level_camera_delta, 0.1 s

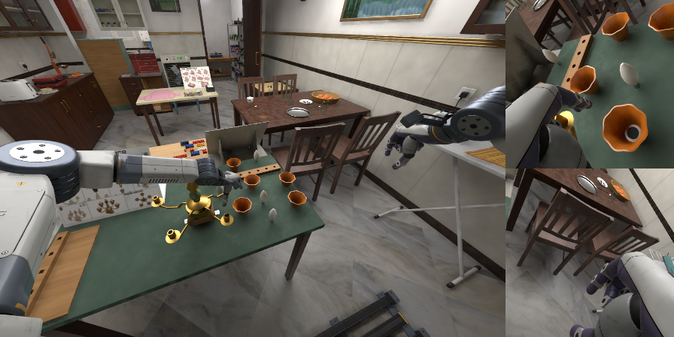R 417 299 407, 2 100 9, 17 -9 98, 26, tips 15 18 124, 15 76 125, 7 43 74, -10 40 66, -21 39 59. L -85 539 480, 1 100 -1, -47 -1 -88, 96, tips 15 12 123, 24 -101 126, 6 -107 125, -10 -40 66, -22 -39 60. Base. Head 0 40. Camera 1477, 0 64 77, 100 0 0

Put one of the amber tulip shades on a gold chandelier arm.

R500500500500500500501t500500500i500500500m500500500r500500500l499500500 L525549516501481500500t500500500i500496498m500501500r500500500l500500500
